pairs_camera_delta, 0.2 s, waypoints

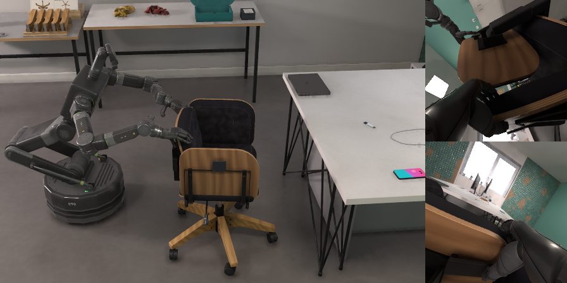R -159 1 2643, 54 62 57, 84 -38 -38, 82, tips 14 -4 125, 21 97 126, 4 91 127, -13 90 121, -28 92 108. L -123 -175 3006, 98 17 13, -5 -43 90, 52, tips 17 -10 125, 22 -76 125, 4 -78 125, -12 -77 121, -27 -77 109. Base. Camera 2197, 1 -85 -53

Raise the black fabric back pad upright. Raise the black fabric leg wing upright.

R: position x=+1 y=+0 z=+1 rotation rx=+0.4 ry=+1.3 rz=-1.0 grip=-15 thumb thumb_x=+2 thumb_y=+7 thumb_z=+1 index index_x=-1 index_y=-3 index_z=+1 middle middle_x=-1 middle_y=-4 middle_z=+0 ring ring_x=+0 ring_y=+0 ring_z=+0 little little_x=+0 little_y=+0 little_z=+0 | L: position x=+0 y=-1 z=-2 rotation rx=-0.9 ry=+0.1 rz=-0.2 grip=-15 thumb thumb_x=+0 thumb_y=-10 thumb_z=-1 index index_x=+0 index_y=+2 index_z=-1 middle middle_x=+0 middle_y=+1 middle_z=+0 ring ring_x=+0 ring_y=+1 ring_z=+0 little little_x=+0 little_y=+0 little_z=+0 | base forward=+0 left=+0 turn_left=+0.0
